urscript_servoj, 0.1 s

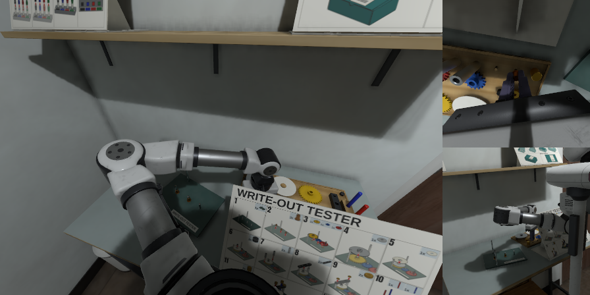R joints -57 102 93 133 83 79 90, 590 -59 943, 0 0 -100, -26 97 0, 10. Torso joints 671. Base. Camera 255 15 1474, 77 14 -63, 17 -98 0
servoj([-0.9905, 1.7878, 1.6194, 2.3134, 1.4454, 1.3873, 1.5712])
rq_move(231)
set_torso([0.671])
set_base([0.000, 0.000, 0.0000])

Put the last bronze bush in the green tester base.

servoj([-1.0669, 1.8184, 1.5355, 2.2932, 1.3635, 1.4319, 1.6599])
rq_move(255)
